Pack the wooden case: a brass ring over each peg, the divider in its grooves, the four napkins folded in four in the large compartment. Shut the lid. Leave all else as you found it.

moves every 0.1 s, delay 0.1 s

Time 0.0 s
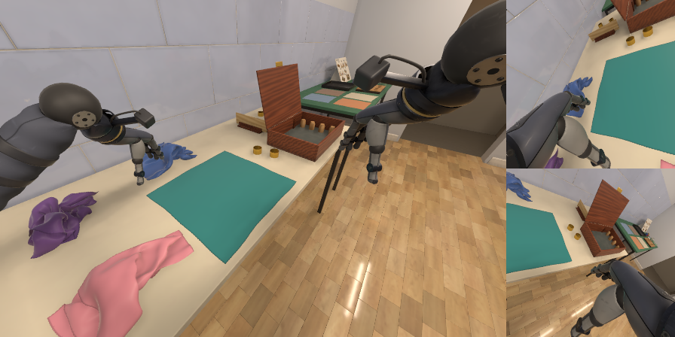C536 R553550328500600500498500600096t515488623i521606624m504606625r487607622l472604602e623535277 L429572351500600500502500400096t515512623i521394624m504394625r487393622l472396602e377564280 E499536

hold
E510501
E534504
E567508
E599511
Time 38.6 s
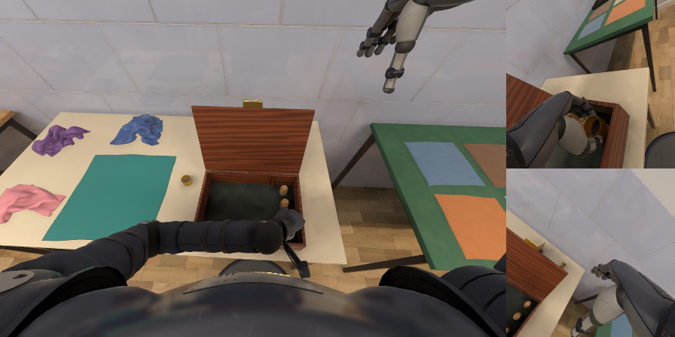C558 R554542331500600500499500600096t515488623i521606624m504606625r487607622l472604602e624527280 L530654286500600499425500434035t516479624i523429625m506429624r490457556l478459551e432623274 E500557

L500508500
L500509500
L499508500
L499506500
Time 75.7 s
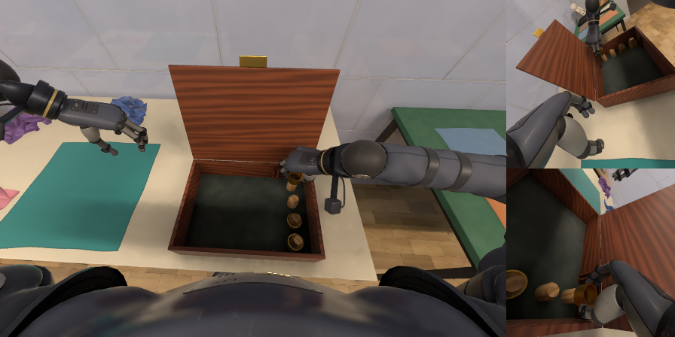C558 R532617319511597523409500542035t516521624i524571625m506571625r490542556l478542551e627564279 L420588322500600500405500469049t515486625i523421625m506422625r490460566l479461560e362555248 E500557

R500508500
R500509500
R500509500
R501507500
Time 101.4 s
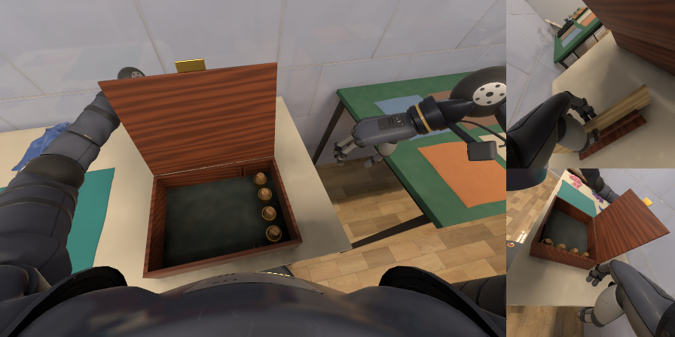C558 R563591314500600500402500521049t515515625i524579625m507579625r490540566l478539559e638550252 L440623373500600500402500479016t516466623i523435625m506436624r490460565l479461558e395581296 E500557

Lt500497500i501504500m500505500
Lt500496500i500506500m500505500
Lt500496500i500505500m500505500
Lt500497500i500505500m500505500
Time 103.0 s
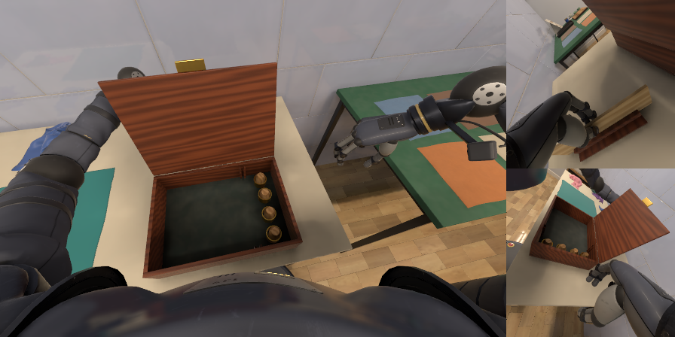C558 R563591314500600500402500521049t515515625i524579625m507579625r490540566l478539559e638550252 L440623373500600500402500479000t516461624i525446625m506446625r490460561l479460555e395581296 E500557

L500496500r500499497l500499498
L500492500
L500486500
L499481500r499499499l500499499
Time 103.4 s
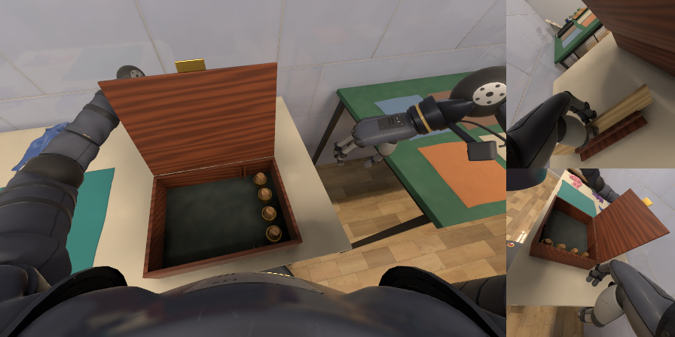C558 R563591314500600500402500521049t515515625i524579625m507579625r490540566l478539559e638550252 L440621373500600500402500479000t516461624i525446625m506446625r491459557l479459552e395581296 E500557

L495477500
L490477500
L481480498r500498499l500500499
L472484496
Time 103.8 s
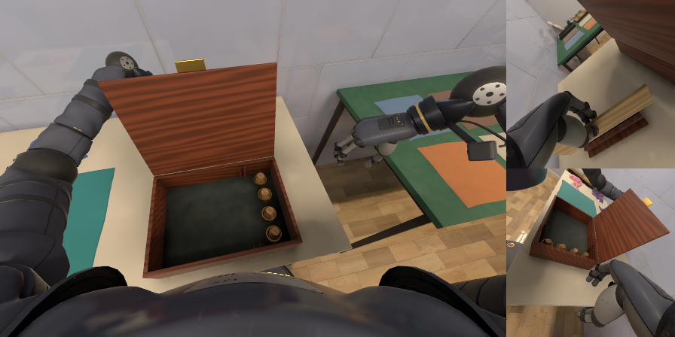C558 R563591314500600500402500521049t515515625i524579625m507579625r490540566l478539559e638550252 L437611373500600500402500479000t516461624i525446625m506446625r490458556l478458552e393576296 E500557

L465489494e485490491
L460494492e483490488
L458496492
L458496492
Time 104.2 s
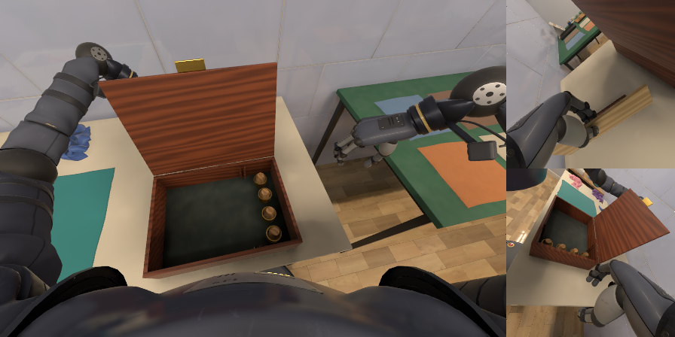C558 R563591314500600500402500521049t515515625i524579625m507579625r490540566l478539559e638550252 L421607370500600500402500479000t516461624i525446625m506446625r490457556l478458551e386572292 E500557

L458497491
L459497490
L463497488
L470497483
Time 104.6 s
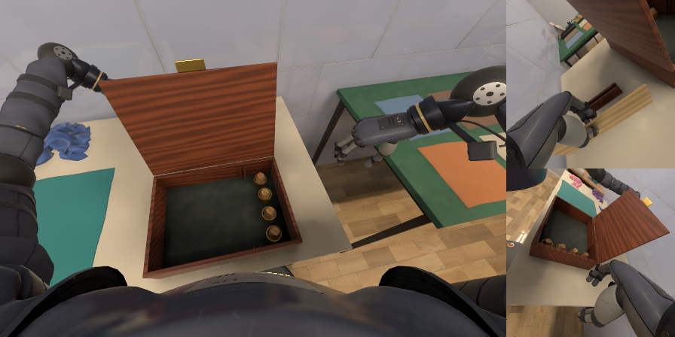C558 R563591314500600500402500521049t515515625i524579625m507579625r490540566l478539559e638550252 L403605366500600500402501479000t516461624i525446625m506446625r490457556l478458551e381570287 E500557

L482497475
L492497467
L500497461
L505497458e477492459
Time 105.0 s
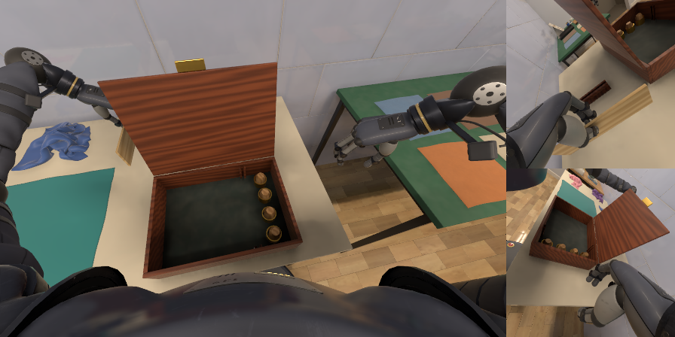C558 R563591314500600500402500521049t515515625i524579625m507579625r490540566l478539559e638550252 L396604354500600501402500479000t516461624i525446625m506446625r490457556l478458551e373570273 E500557

L507497457e478485457
L507497457
L507497457
L507497457
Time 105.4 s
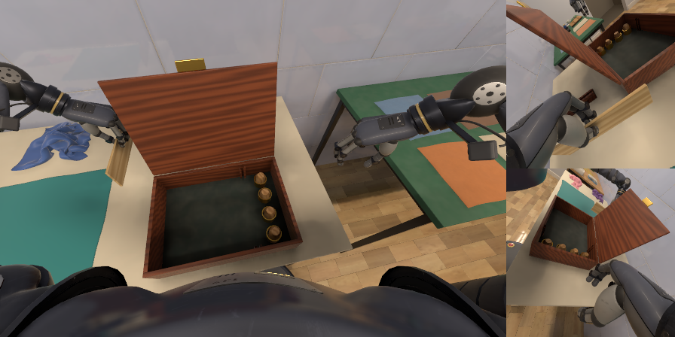C558 R563591314500600500402500521049t515515625i524579625m507579625r490540566l478539559e638550252 L399603335500600501402500479000t516461624i525446625m506446625r490457556l478458551e364562254 E500557

L508498457
L509498457
L509498457
L509498458
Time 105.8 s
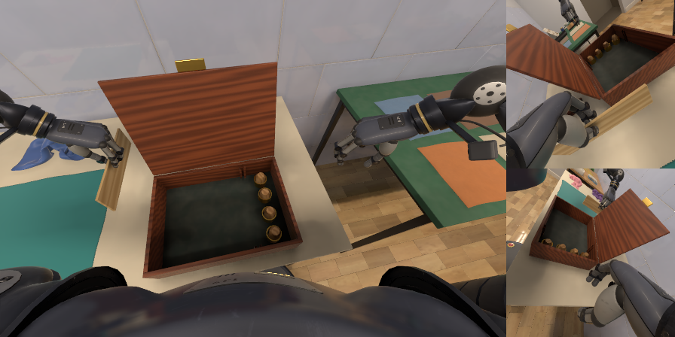C558 R563591314500600500402500521049t515515625i524579625m507579625r490540566l478539559e638550253 L402602318500600500402500479000t516461624i525446625m506446625r490457556l478458551e362548240 E500557

L509498458
L509499458
L509499459
L508498461
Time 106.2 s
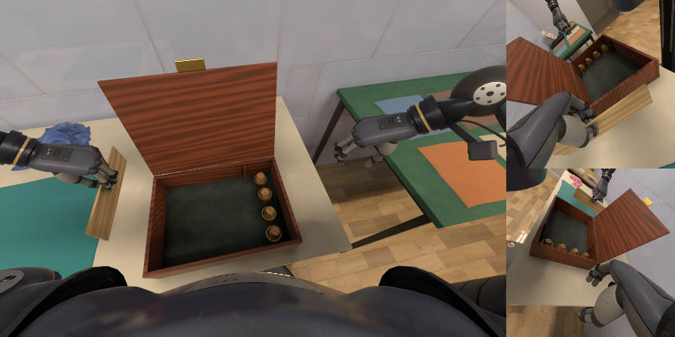C558 R563591314500600500402500521049t515515625i524579625m507579625r490540566l478539559e638550253 L407601297500600500402500479000t516461624i525446625m506446625r490457556l478458551e367525222 E500557

L506498470
L504499481i495515493m499516491
L502500491
hold
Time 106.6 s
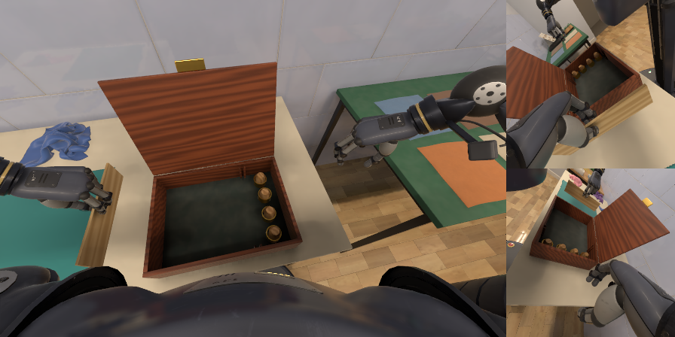C558 R563591314500600500402500521049t515515625i524579625m507579625r490540566l478539559e638550253 L409601286500600501402500479000t515461624i524446625m505447625r490457556l478458551e370520214 E500557

hold
L500500500
hold
R500496500e500496500 L500496500e499498500
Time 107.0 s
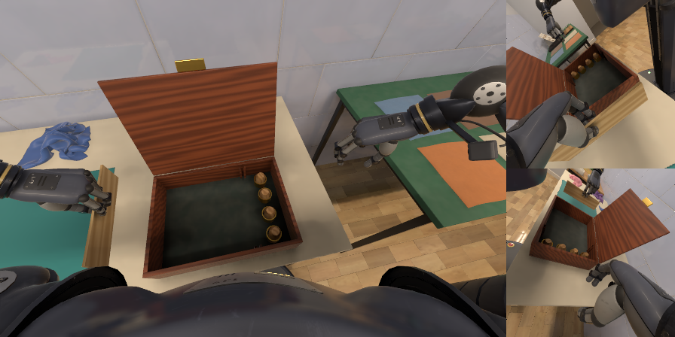C558 R563591314500600500402500521049t515515625i524579625m507579625r490540566l478539559e638550252 L410601286500600500402500479000t515461624i523446625m503447625r490457556l478458551e371520214 E500557

R500490500e500490500 L500490500e499492500
R500485500e500484500 L500485500e500485500
R500480500e500481500 L500479499e501481500
R500474500e500479500 L500474499e501478498
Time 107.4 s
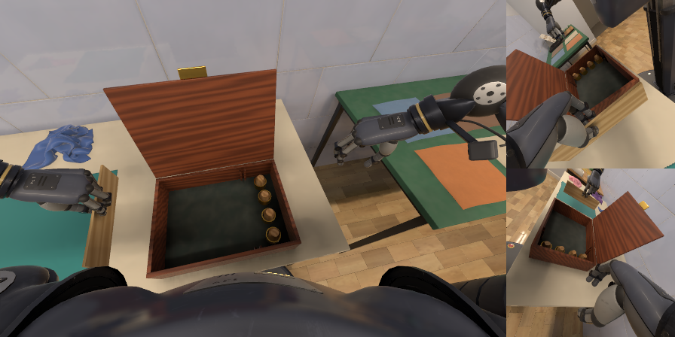C558 R563590315500600500402500521049t515515625i524579625m507579625r490540566l478539559e638550253 L410600286500600500402500479000t515461624i523446625m503447625r490457556l478458551e371520214 E500557

R500473500e500478501 L500473500e501477499
R500477500e500478500 L500477500e500478500
R500480500e500478500 L500480500e500479501
R500480500e500479499 L500480500t503472487m501515491e500480501
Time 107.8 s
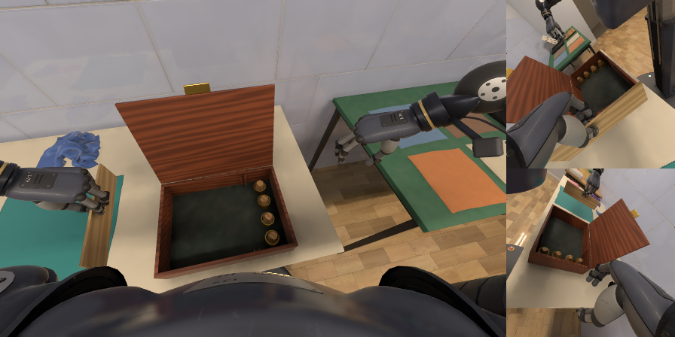C558 R563590314500600500402500521049t515515625i524579625m507579625r490540566l478539559e638550253 L410599286500600500402500479000t515461624i523446625m503447625r490457556l478458551e371520213 E500557

R500480500e500480500 L500480500e500480500
R500480500e500480500 L500480500e500480500
R500481500e500480500 L500480500t501472486m497513492e500480501
R500480500e500480500 L500480500e500480500
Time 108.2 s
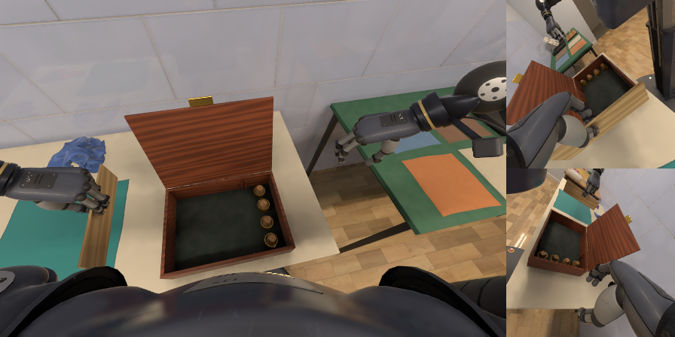C558 R563589315500600500402500521049t515515625i524579625m507579625r490540566l478539559e638551253 L409599286500600500402500479000t516461624i523446625m509447625r490457556l478458551e371521214 E500557

R500480500e500480500 L500480500e500481500
R500481500e500481500 L500481500e500481500
R500481500e500482500 L500481500e500481500
R501484500e500482499 L500484500e499481501
